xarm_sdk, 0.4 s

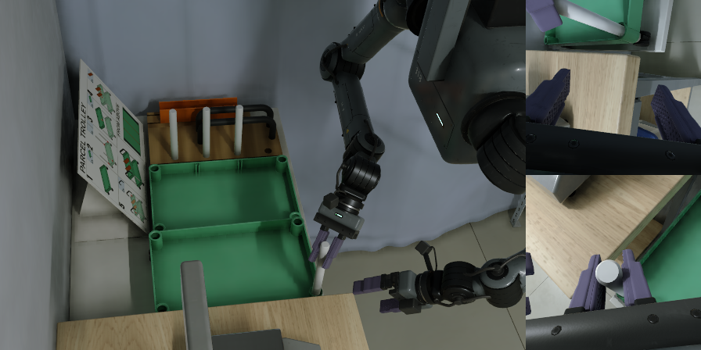R 291 102 219, 48 56 -68, 75 -66 0, 23. L 191 190 186, 66 -36 -66, -69 8 -72, 94. Base. Camera 647 996 1519, -16 -66 -74, -98 17 6
right.set_servo_cartesian([290.7, 101.8, 218.9, -179.7, -47.4, 48.5])
right.set_gripper_position(208)
left.set_servo_cartesian([190.6, 190.1, 185.8, -132.5, -11.1, -108.4])
left.set_gripper_position(850)
base.move(0.0, 0.0, 0.0)

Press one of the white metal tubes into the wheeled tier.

right.set_servo_cartesian([289.4, 99.9, 205.4, -179.7, -47.4, 48.6])
right.set_gripper_position(0)
base.move(-0.1, 0.1, 0.0)
